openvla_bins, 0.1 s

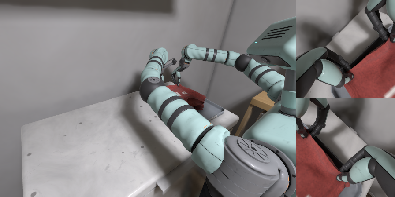R 176 -86 903, 9 99 9, -65 -1 76, 0, tips 11 29 106, 15 42 105, 3 41 106. L 81 -57 846, 34 91 25, 43 8 -90, 2, tips 13 -34 102, 18 -48 104, 3 -49 104. Base. Camera 447, 5 -86 -51

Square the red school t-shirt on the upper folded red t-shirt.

128 128 128 128 128 128 0 128 126 129 128 130 129 128 130 129 128 128 129 128 128 128 0 128 130 129 128 128 128 128 128 128 128 128 128
